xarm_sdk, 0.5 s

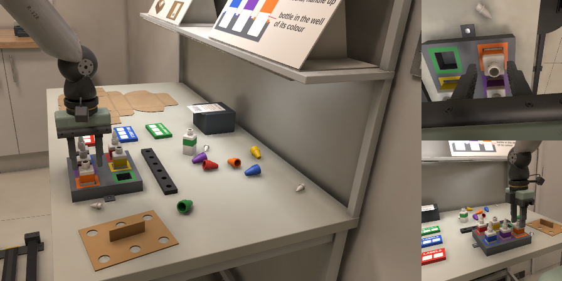R 338 100 80, 0 0 -100, -100 -1 0, 43. Base. Camera 292 -695 465, 37 84 -39, 92 -38 5
arm.set_servo_cartesian([338.1, 100.0, 79.8, 179.9, -0.1, -89.4])
arm.set_gripper_position(330)
base.move(0.0, 0.0, 0.0)

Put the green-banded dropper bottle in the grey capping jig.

arm.set_servo_cartesian([413.2, 137.1, 134.4, 181.5, -2.9, -77.6])
arm.set_gripper_position(400)
